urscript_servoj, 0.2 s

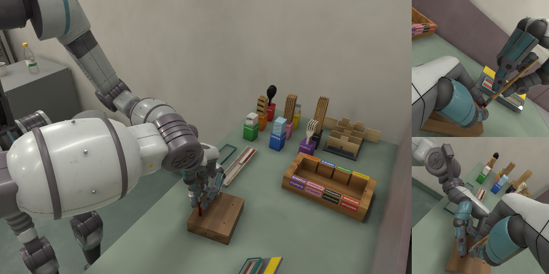R joints 93 13 -96 89 97 -48 -31, 583 238 150, -1 -1 -100, -18 98 0, 0, tips 20 46 152, 25 68 155, 9 55 80. L joints -4 23 5 116 57 -28 43, 578 245 84, 47 -81 -35, -87 -50 -1, 0, tips 22 -45 153, 25 -69 155, 9 -56 78. Torso joints 532. Camera 976 -158 706, -56 59 -58, 73 68 0
servoj([1.6256, 0.2354, -1.6736, 1.5604, 1.6955, -0.8461, -0.5412]) # right
rq_move(255) # right
set_thumb([0.020, 0.046, 0.152]) # right
set_index([0.025, 0.068, 0.155]) # right
set_middle([0.009, 0.055, 0.080]) # right
servoj([-0.0622, 0.4083, 0.0844, 2.0213, 0.9946, -0.4804, 0.7498]) # left
rq_move(255) # left
set_thumb([0.022, -0.045, 0.153]) # left
set_index([0.025, -0.069, 0.155]) # left
set_middle([0.009, -0.056, 0.078]) # left
set_torso([0.532])

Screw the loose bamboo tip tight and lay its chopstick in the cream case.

servoj([1.6903, 0.2598, -1.7696, 1.6586, 1.4762, -0.7042, -0.0962]) # right
set_thumb([0.023, 0.056, 0.149]) # right
set_index([0.027, 0.057, 0.150]) # right
set_middle([0.009, 0.055, 0.079]) # right
servoj([-0.0633, 0.4087, 0.0835, 2.0184, 0.9961, -0.4781, 0.7481]) # left
set_thumb([0.024, -0.057, 0.149]) # left
set_index([0.027, -0.056, 0.150]) # left
